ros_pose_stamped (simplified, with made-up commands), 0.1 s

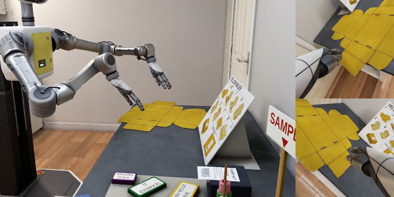R 585 -183 867, -22 -3 -98, 96 15 -22, 39, tips 29 101 106, 28 150 110, 5 161 115, -19 155 107. L 694 333 867, -19 11 -97, -83 51 22, 37, tips 30 -105 101, 28 -151 110, 5 -166 110, -19 -157 105. Base. Camera 891 -1530 1275, -12 96 -26, 99 12 -1
right_pose: {position: {x: 0.5850, y: -0.1827, z: 0.8670}, orientation: {x: -0.647, y: -0.754, z: 0.084, w: 0.073}}
right_gripper: {position: 0.0389}
right_thumb: {thumb_x: 0.0293, thumb_y: 0.1005, thumb_z: 0.1057}
right_index: {index_x: 0.0283, index_y: 0.1503, index_z: 0.1104}
right_middle: {middle_x: 0.0048, middle_y: 0.1609, middle_z: 0.1149}
right_ring: {ring_x: -0.0188, ring_y: 0.1546, ring_z: 0.1074}
left_pose: {position: {x: 0.6944, y: 0.3330, z: 0.8669}, orientation: {x: 0.485, y: -0.867, z: -0.097, w: 0.056}}
left_gripper: {position: 0.0374}
left_thumb: {thumb_x: 0.0305, thumb_y: -0.1048, thumb_z: 0.1008}
left_index: {index_x: 0.0284, index_y: -0.1510, index_z: 0.1096}
left_middle: {middle_x: 0.0045, middle_y: -0.1658, middle_z: 0.1098}
left_ring: {ring_x: -0.0192, ring_y: -0.1569, ring_z: 0.1052}
base: {forward: 0.0000, left: 0.0000, turn_left: 0.000}

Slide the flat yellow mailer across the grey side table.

right_pose: {position: {x: 0.5850, y: -0.1827, z: 0.8670}, orientation: {x: -0.647, y: -0.755, z: 0.084, w: 0.073}}
right_gripper: {position: 0.0378}
right_thumb: {thumb_x: 0.0301, thumb_y: 0.1047, thumb_z: 0.1014}
right_index: {index_x: 0.0285, index_y: 0.1537, index_z: 0.1060}
right_middle: {middle_x: 0.0049, middle_y: 0.1656, middle_z: 0.1101}
right_ring: {ring_x: -0.0194, ring_y: 0.1563, ring_z: 0.1054}
left_pose: {position: {x: 0.6944, y: 0.3329, z: 0.8670}, orientation: {x: 0.485, y: -0.867, z: -0.097, w: 0.056}}
left_gripper: {position: 0.0375}
left_thumb: {thumb_x: 0.0302, thumb_y: -0.1049, thumb_z: 0.1007}
left_index: {index_x: 0.0292, index_y: -0.1536, index_z: 0.1061}
left_middle: {middle_x: 0.0046, middle_y: -0.1651, middle_z: 0.1103}
left_ring: {ring_x: -0.0192, ring_y: -0.1568, ring_z: 0.1053}
base: {forward: -0.0001, left: 0.0000, turn_left: 0.000}
